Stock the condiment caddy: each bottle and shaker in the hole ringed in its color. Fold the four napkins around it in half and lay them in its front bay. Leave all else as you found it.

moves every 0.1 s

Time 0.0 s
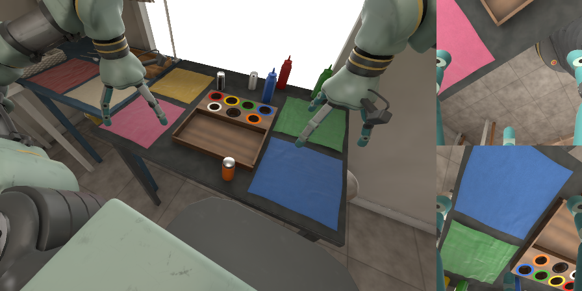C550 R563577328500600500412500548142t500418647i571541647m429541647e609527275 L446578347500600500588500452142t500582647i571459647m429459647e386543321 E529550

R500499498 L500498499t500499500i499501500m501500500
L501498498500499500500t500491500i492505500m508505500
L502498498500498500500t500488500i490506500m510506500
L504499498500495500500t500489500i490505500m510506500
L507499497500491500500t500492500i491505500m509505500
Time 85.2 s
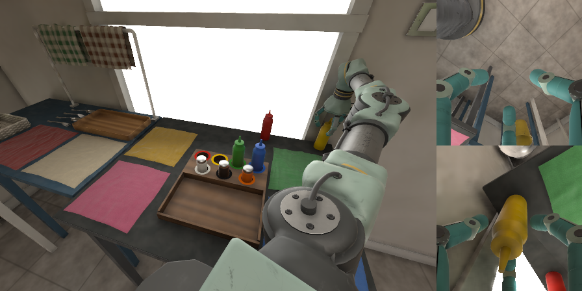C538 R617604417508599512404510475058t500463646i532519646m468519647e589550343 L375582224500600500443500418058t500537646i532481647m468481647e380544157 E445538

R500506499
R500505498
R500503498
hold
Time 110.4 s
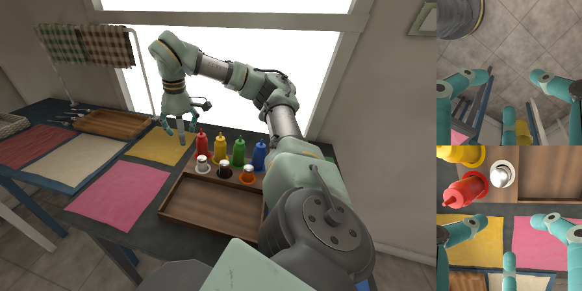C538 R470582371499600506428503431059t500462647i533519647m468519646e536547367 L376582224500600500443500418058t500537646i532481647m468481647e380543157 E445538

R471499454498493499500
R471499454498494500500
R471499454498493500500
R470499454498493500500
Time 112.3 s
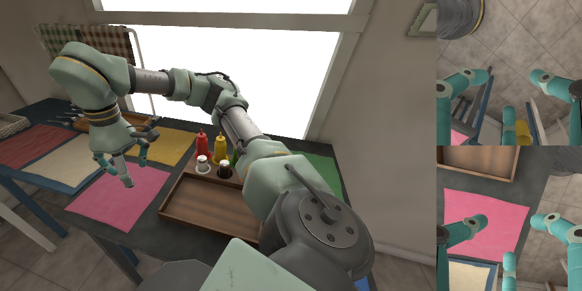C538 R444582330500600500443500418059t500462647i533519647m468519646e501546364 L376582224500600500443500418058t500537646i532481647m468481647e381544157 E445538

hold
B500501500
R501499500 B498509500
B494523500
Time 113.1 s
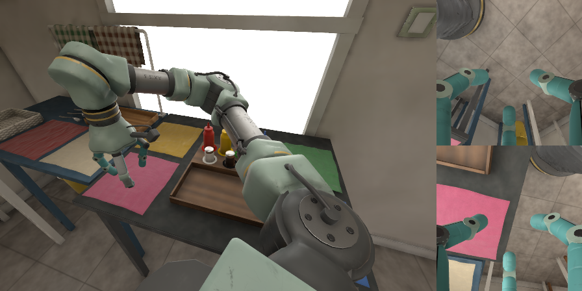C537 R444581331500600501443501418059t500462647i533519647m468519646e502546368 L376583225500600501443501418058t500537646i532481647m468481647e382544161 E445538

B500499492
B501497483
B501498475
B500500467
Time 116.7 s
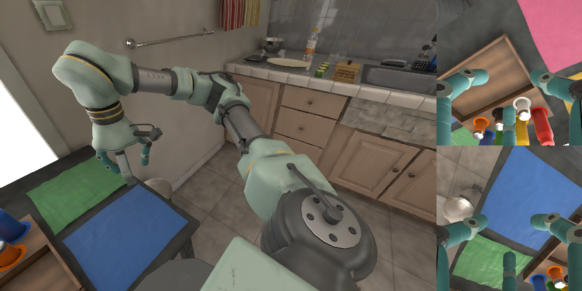C538 R446582332500600500441500419059t500462647i533519647m468519646e504546364 L376582228500600500441500419058t500537646i532481647m468481647e379543161 E447538

E576517
E609524
E631529
E640530
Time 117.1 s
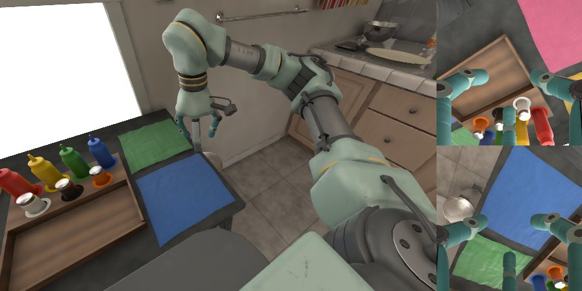C544 R495580346500600500412500452059t500462647i533519647m468519646e561544350 L387580282500600500412500452058t500537646i532481647m468481647e361542220 E472544

E633529
E611524
E577517
hold
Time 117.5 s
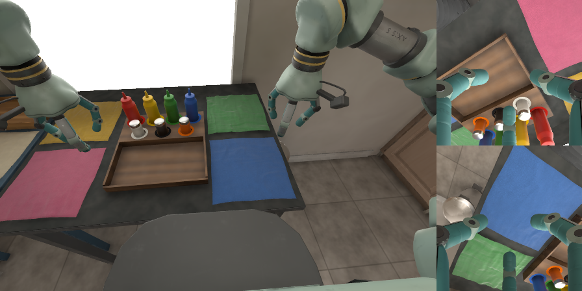C550 R545578338500600500400500495059t500462647i533519647m468519646e607542312 L420578327500600500400500495058t500537646i532481647m468481647e370540283 E498550

hold
hold
hold
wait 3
R501500499500499500500t500505500i496498500m504497500 L504500499500501500500t500495500i496503500m505503500
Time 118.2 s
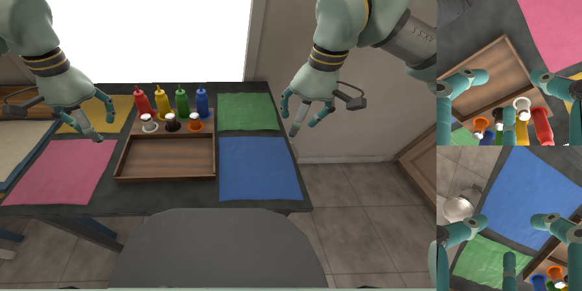C550 R549578336500600500400500499059t500462647i533519647m468519646e610542308 L424578330500600500400500499058t500537646i532481647m468481647e372540288 E500550

R501501499500497500500 L509501499500503500500
R501504499500494500500t500505500i496498500 L518503500500506500500i496503500
R502506499500491500500 L527505501500510500500t500498499i496502499m504502499
R503509499500487500500t500505498i493496498m507496498 L538508501500513500500t500493498i491505497m509505497
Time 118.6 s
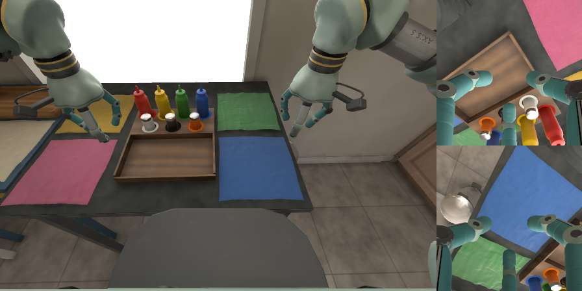C550 R550580336500600500400500493049t500468647i529517647m471516646e610543308 L429580331500600500400500505047t500532646i527484646m473484647e375540292 E500550

R503511499500484500500t500502499i497498499m502499499 L547511501500516500500t500498500i497502499m503502499
R503512499500482500500t500506499i493496498m507496498 L552512501500518500500t500495499i493504498m507504498
R503512498500481500500t500500501i499500500m501500500 L553513502500519500500t500503502i504497502m495497502
R503512498500481500500t500498501i502501501m498501501 L553513502500519500500t500503501
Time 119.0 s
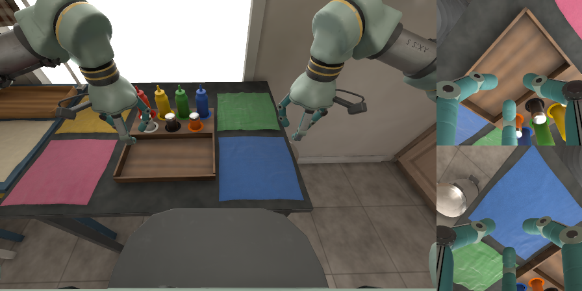C550 R551584336500600500404500472038t500472646i523513645m477513645e611544307 L447584332499600500404499527036t500528645i522488645m479488645e385542304 E500550

R503512498500481500500m496502502 L552513502501519499500i505497502
R503512499500482501500 L552512501501519499500
R502512499500482501500 L552512501500518499500
R502512499500482500500 L552512501500518500500
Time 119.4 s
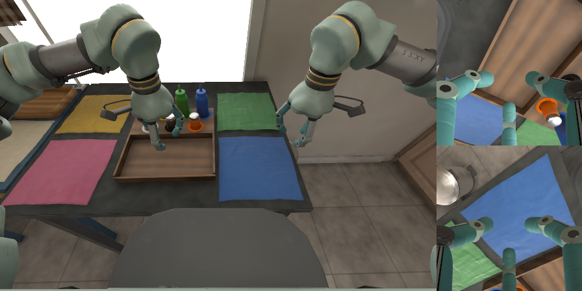C550 R552589336500600500413500451045t500469646i526515646m473515647e613546306 L466589333500600500413500548046t500531647i526485647m473484647e400544314 E500550

R502512499501481500500 L552513502500518500500
R502512499501481500500 L552513502500519500500
R502512498500482500500 L552513502500519499500
R502512499500482500500 L552512501500519499500
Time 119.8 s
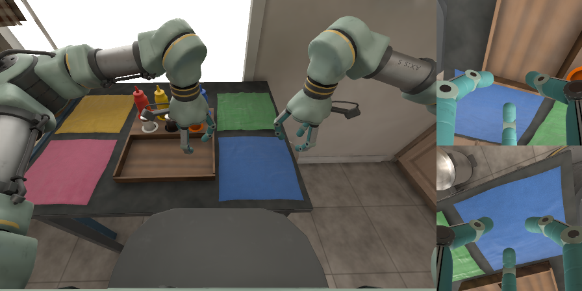C550 R552594336500600500427500432045t500469646i526515646m473515647e614548305 L484594334499600500426500567046t500531646i526485647m473484647e417545322 E500550

R502513499500482500500 L551513501500518499500
R502516499500481500500 L550516502501518499500
R502521499500482500500 L546521502501517499500
R501532499500487500500 L533532501501512499500
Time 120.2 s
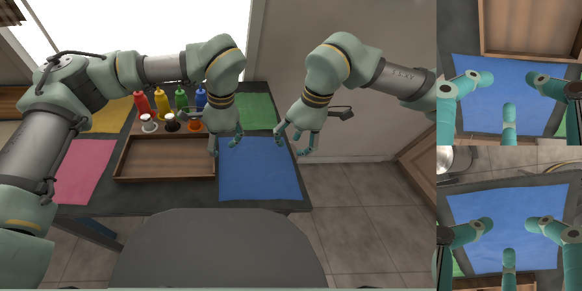C550 R553600336500600500445500417045t500469646i526515646m473515647e615550304 L503600335500600500443500582046t500531646i526485647m473484647e434548326 E500550

R500542499500492500500 L520540500500507500500
R499542499 L507542499500503500500
R499536499 L502536499
R499524499501500500500 L499525499
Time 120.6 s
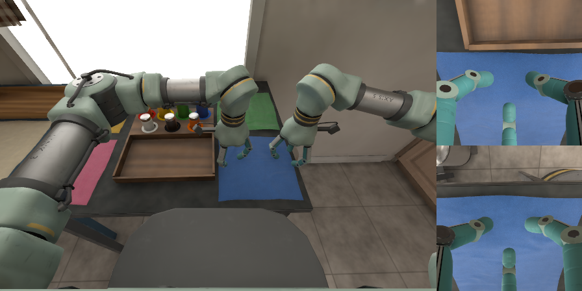C550 R553613336500600499451499413045t500469646i526515646m473515647e615559303 L508613335499600499449500586046t500531646i526485647m473484647e439557327 E500550

R499515498 L499516499
R499506499
R500502499
L499499499
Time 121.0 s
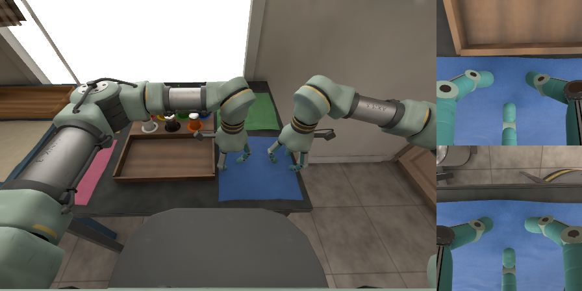C550 R553619336500600500451500413045t500469646i526515646m473515647e616561303 L508619335500600500449500586046t500531646i526485647m473484647e439560327 E500550

hold
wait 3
R498498499 L498498499
hold
hold
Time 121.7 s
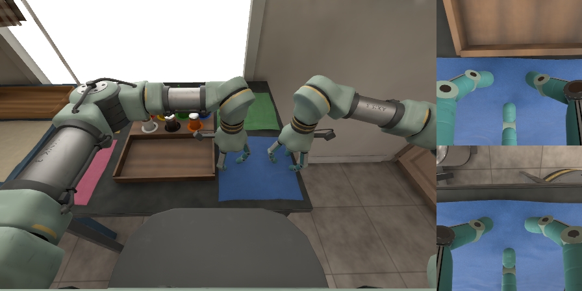C550 R553619336500600500451500413045t500469646i526515646m473515647e616561303 L508619335500600500449500586046t500531646i526485647m473484647e438560327 E500550

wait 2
R499500499 L499501499
R499503500 L499504499
R499506500 L499506499
R499507501 L500507500
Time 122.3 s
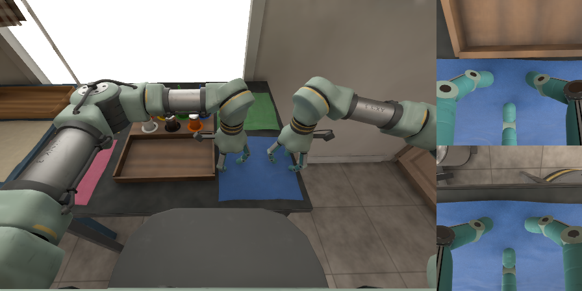C550 R553620336500600500451500413045t500469646i526515646m473515647e615562303 L508620335500600500449500586046t500531646i526485647m473484647e438561326 E500550

R499506500 L500506500
R499504500 L500505500
R499503499 L499503499
R499502499 L499502499
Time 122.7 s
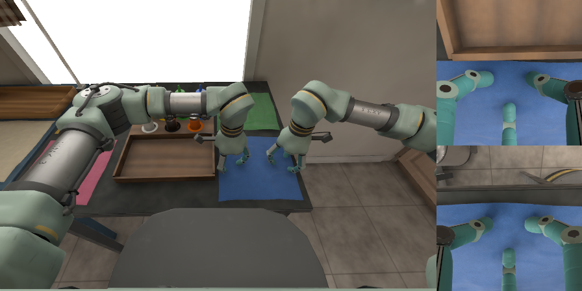C550 R553623336500600500451500413045t500469646i526515646m473515647e615563303 L508623336500600500449500586046t500531646i526485647m473484647e439562326 E500550

R499502499 L499502499
R499502499 L499502499
R499502499 L499502499
R499501499 L499502499
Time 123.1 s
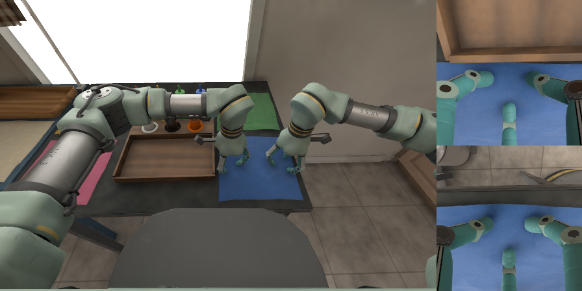C550 R553624336500600500451500413045t500469646i526515646m473515647e615564303 L508624336500600500449500586046t500531646i526485647m473484647e439563326 E500550

R499501499 L499502499
R499502499
hold
Ri501501501m500501500 L499502499i501499500
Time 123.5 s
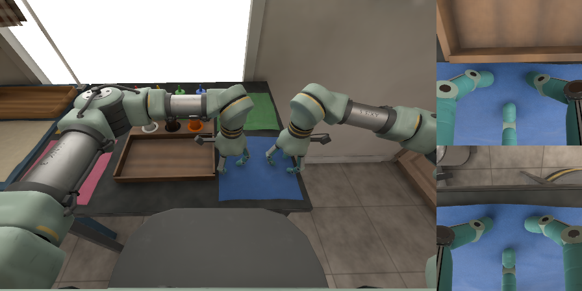C550 R553624337500600500451500413045t500469646i527515646m473515646e615564303 L508624336500600500449500586046t500531646i527485646m473485646e439563327 E500550

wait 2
Rt500504499i495498499m505497499 Lt500496499i495503499m505503499
Rt500513495i483491493m517490493 Lt500486495i483510493m517510493
Rt500522491i473485486m527484486 Lt500478491i473516486m528516486
Rt500521491i475485486m525486486 Lt500479491i475514486m528516485
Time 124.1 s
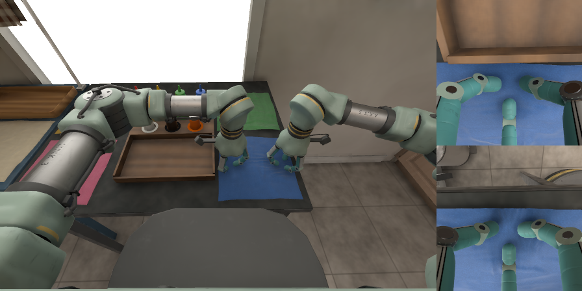C550 R553625336500600500451500413015t500481642i512507640m488507641e615565303 L508625336500600500449500586015t500518642i512493640m487493641e439564326 E500550

Rt500490505i512507506m488508506 Lt500510505i512493506m488493506
Li519488510
hold
Rt500489503i508505503 Lt500511503
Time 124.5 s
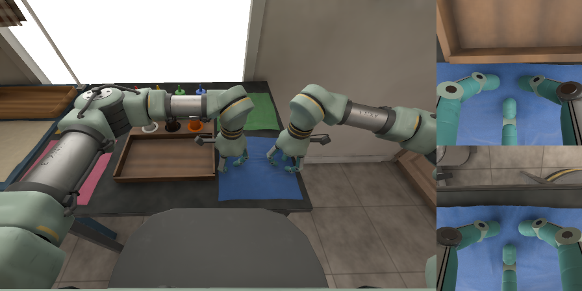C550 R553624336500600500451500413031t500477645i521512645m479512645e615564303 L508624336500600500449500586031t500523645i521488645m480489645e439564327 E500550

Rt500492502i505503502m494503502 Lt500508501i504497501m494496501
Rt500492501i505503502 Lt500507501i504497501m494496501
Rt500496501i504502502m497501502 Lt500503501i502498502m496498502
Rt500505499i495496498m506496498 Lt500500501i501500501m499500501
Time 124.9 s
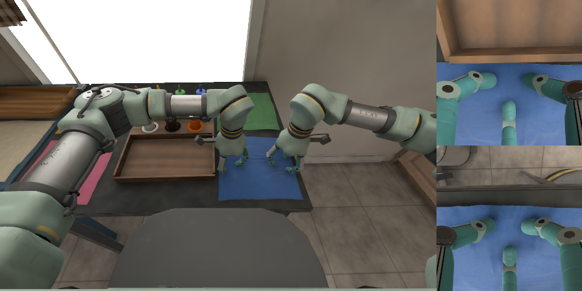C550 R553624337500600500451500413037t500472646i522513646m478514646e615564303 L508624336500600500449500586038t500528646i523487646m477486646e439563327 E500550

Rt500519493i479488489m521487489 L499502499t500487496i486508494m515509494
R500502499t500530485i467480477m533480477 Lt500475489i472516483m528517483
Rt500528485i469482477m530482477 Lt500469482i465520473m535521473
R499499499t500487507i515509509m486509509 Lt500479489i477513483m523513483
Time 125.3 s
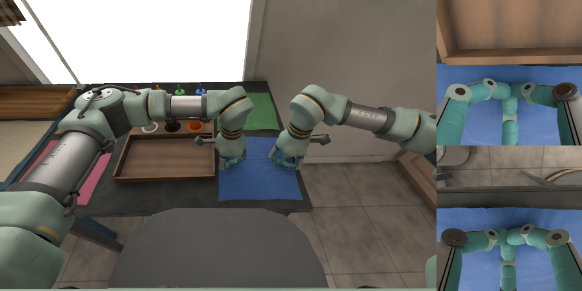C550 R553625336500600500451500413000t500491639i505501637m495501637e615565303 L508625336500600500449500586000t500509638i506498637m494499637e439564326 E500550

Lt500515508i514490510m485489510
R499498499m486510508
Rm491506504
Rt500494502i506504503m493504503 Li508495503
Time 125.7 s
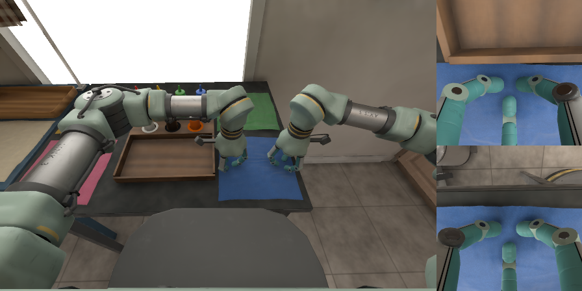C550 R553624337500600500451500413023t500480645i517509645m483510645e615564303 L508624336500600500449500586021t500519645i515491645m484491645e439564327 E500550

Rt500495501i505504503m494504503 Lt500505501i507496502m494497502
Rt500499501i503503502m496502502 Lm494497502
Rt500503501i498499501m502499501 Lt500504500i507496502
Rt500503501m502498501 Lt500504500m494497502
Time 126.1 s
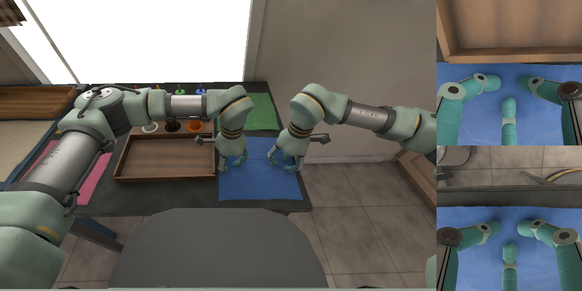C550 R553624337500600500451500413025t500479646i517510646m483511646e615564303 L508624336500600500449500586027t500522645i518489645m482489645e439564326 E500550

Rt500504501i497498501m503498501 L499502499i507496503m494497503
R499503498t500505500i496497500m504497500 Lt500500501m493497503
Rt500501500i495497500m505496500
R500503499t500503499i497499499m503498499 L499503499t500499501i507497503m492496503
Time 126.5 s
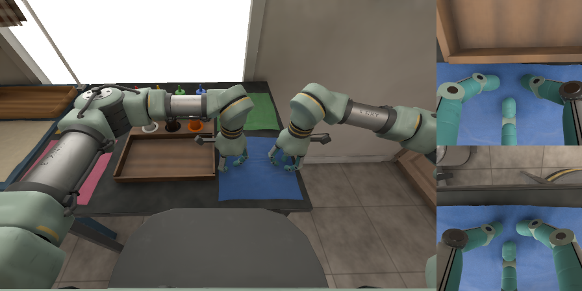C550 R553624337500600500451500413021t500482647i517509647m484509647e615564303 L508624336500600500449500586030t500524646i519489646m482489646e439564327 E500550

R500502500t500515493i481490489m519489489 L499503499t500499501i507497503
Rt500526485i469483477m532482476
Rt500502501i499499502m498501501 L499502498i508497503m492497503
Rt500497504i504503505
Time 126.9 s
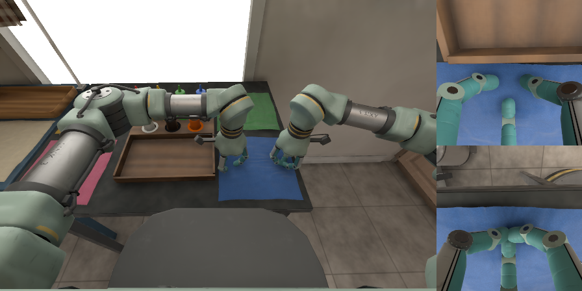C550 R553625336500600500451500413000t500492643i506502642m494503642e615565303 L508624336500600500449500586030t500523646i519488646m481488646e439563326 E500550

Ri503503505 Lm492498503
Rt500500502i499500502
R500501499t500502501i498499501
Rt500503501i497499501
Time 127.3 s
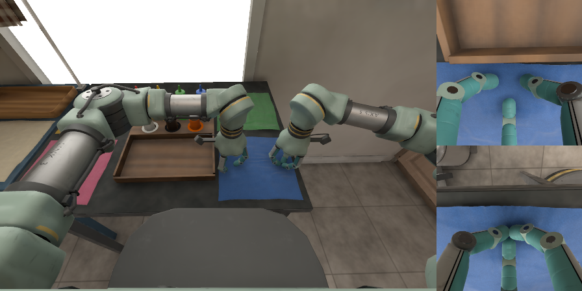C550 R553624337500600500451500413004t500492646i507504646m488507646e615564303 L508624336500600500449500586031t500524647i520488647m480488647e439563327 E500550

R499502499t500504501i497498501 Li507498502
R499502499t500504500i501500500 Lt500499500m492497502
Rt500506500
R499502499t500512493i485491490m514492492 L499502499
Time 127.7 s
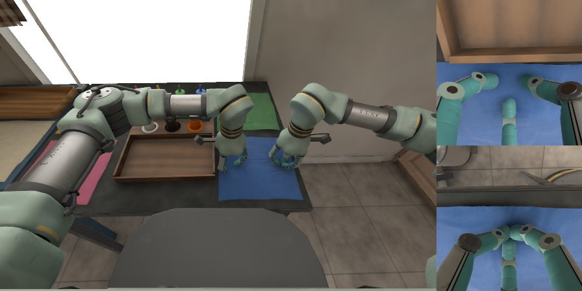C550 R553624337500600501451500413003t500494647i507504647m487507646e615564303 L508624336500600500449500586031t500524647i521488647m480488647e439563327 E500550

Rt500522484i471482476m528484480
Rt500530475i462476462m535480469
Rm530483472 Li506498502
Ri465477464 Lm493498502
R498502498
Li505498502
L499503498
